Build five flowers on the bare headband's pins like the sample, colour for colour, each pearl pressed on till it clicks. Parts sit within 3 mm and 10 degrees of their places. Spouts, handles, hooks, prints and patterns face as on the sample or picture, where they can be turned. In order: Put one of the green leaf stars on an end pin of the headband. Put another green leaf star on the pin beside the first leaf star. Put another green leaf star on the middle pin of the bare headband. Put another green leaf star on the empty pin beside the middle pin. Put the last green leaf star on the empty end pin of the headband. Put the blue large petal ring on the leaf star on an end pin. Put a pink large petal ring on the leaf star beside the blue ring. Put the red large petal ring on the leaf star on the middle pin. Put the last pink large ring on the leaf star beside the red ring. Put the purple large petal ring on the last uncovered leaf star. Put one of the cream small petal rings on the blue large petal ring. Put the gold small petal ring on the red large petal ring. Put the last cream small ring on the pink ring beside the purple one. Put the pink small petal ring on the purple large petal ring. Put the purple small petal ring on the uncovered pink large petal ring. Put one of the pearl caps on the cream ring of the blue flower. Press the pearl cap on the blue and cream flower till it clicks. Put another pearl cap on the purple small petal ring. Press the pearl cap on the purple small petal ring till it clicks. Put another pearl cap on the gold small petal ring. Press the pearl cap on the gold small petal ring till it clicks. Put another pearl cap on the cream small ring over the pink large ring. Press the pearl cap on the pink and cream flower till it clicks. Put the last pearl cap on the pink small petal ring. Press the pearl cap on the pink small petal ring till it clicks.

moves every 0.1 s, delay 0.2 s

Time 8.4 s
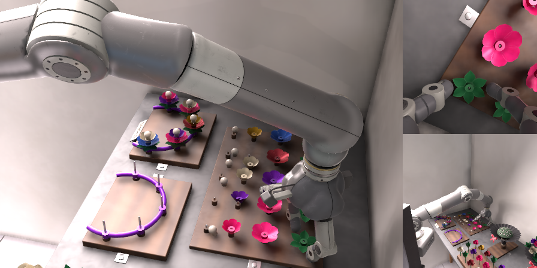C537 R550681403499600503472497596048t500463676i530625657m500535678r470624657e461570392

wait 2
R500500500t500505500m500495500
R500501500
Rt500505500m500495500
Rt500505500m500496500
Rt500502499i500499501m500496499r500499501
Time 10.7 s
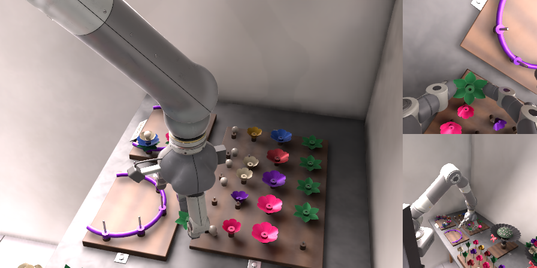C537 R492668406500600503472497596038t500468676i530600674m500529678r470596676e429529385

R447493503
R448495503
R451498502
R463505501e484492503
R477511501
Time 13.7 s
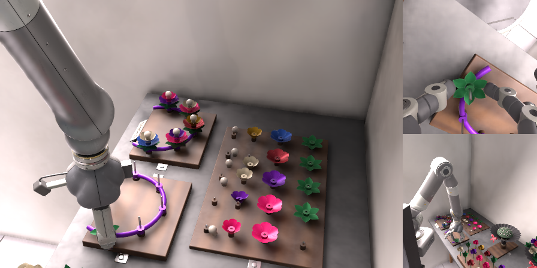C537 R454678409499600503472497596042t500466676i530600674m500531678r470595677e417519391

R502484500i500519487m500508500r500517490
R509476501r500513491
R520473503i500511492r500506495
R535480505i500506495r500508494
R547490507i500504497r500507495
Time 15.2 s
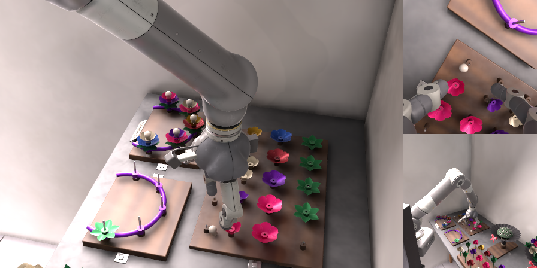C537 R512670416498600503472496596063t500456676i530625657m500542678r470625657e439537388

R553506508
R552506507
R550507507
R547510507
R535515505
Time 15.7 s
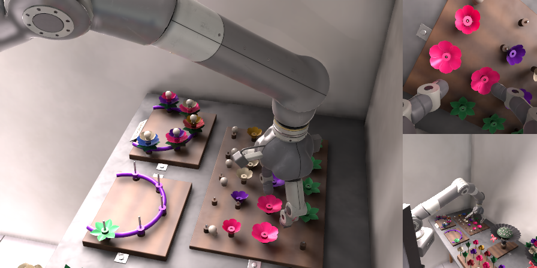C537 R541673420498600503472496596063t500456676i530625657m500542678r470625657e456556395

R521516503
R509510500
hold
hold
hold
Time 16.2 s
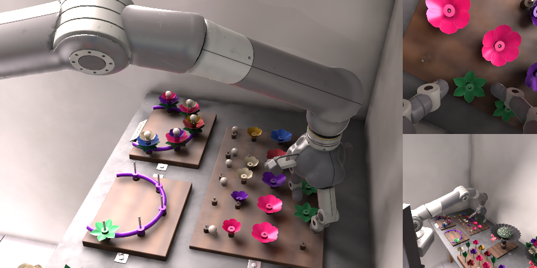C537 R554680421498600503472496596063t500456676i530625657m500542678r470625657e465574403

hold
hold
R500503500t500508500m500491500
R501506501t500512500m500488500
Rt500512500m500488500
R500501500t500502499i500499500m500497499r500499501
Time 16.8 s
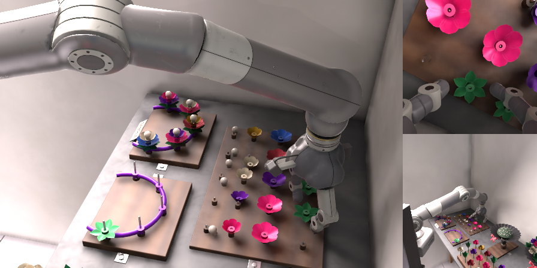C537 R554681421499600503472497596055t500459676i530625657m500538678r470625657e465574403

Rt500505499i500495504m500492498r500495504
Rt500501500i500501500m500498500r500499500
Rt500504499i500499501m500494499r500499501
R500499500t500506499i500494505m500491498r500495504
R499492500r500492506
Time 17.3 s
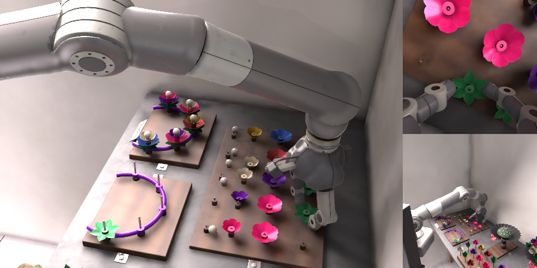C537 R554681422499600503472497596040t500467676i530623658m500530678r470622659e465574403

R497485500i500492506r500492506
R484484498i500492506r500492506
R469488495i500492505r500492505e483466480
R457491493i500492505r500492505
R450493493i500492505r500492505
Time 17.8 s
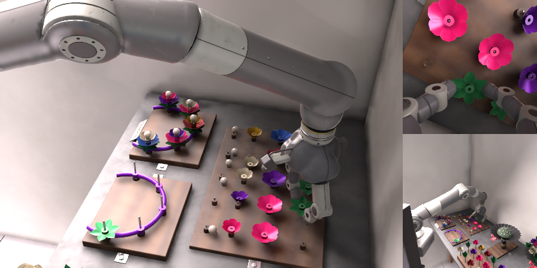C537 R550676421499600503472497596038t500468676i530613666m500529678r470612666e463568401

R446494494i500492505r500492505
R446494494i500492505r500492504
R447495493i500492504r500491504
R447496492
R447495493
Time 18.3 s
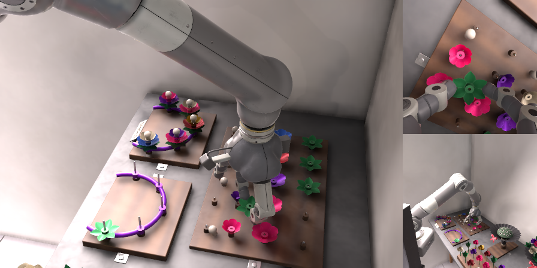C537 R522672418500600503472497596038t500468676i530600674m500529678r470600674e448546391

R447495493i500497501
R447495493e470476494
R448495493
R449495493
R451496493
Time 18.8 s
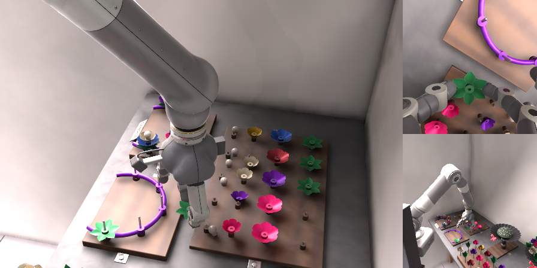C537 R493670414500600503472497596038t500468676i530594676m500529678r470595676e431530388

R460496495
R472497496
R486499498
hold
hold
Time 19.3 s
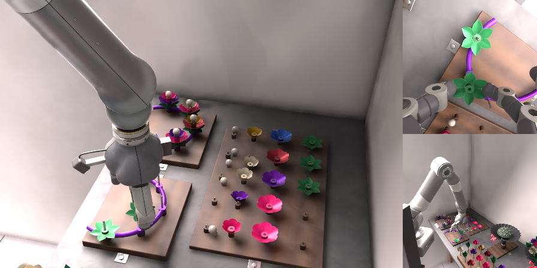C537 R471668411500600503472497596038t500468676i530594676m500529678r470595676e417519390

R500500500
R500500500
R500503500
R500506500
R500507500
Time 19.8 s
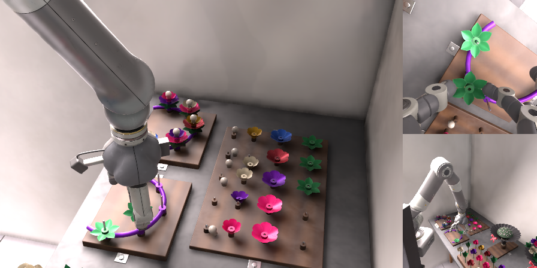C537 R471668411499600503472497596038t500468676i530594676m500529678r470595676e416519390

R500507500
R500510500
R500513500
R500513500
R500512500
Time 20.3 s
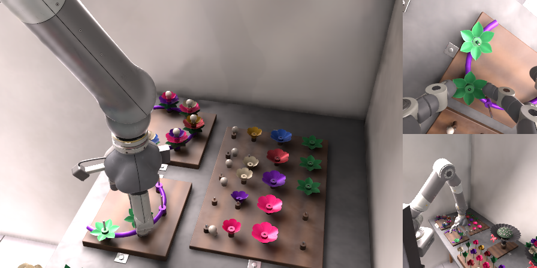C537 R471673411499600503472497596038t500468676i530594676m500529678r470595676e420521389

R500508500
hold
hold
hold
R500502500t500503500m500496499
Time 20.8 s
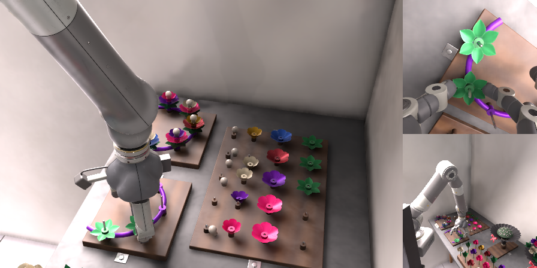C537 R471677411499600503472497596038t500468676i530594676m500529678r470595676e424524389

R500503500t500499500m500499500
R500502500t500499500m500502500
Rt500497500m500503500
Rt500496500m500504500
R500499500t500492500i500509496m500508500r500509496
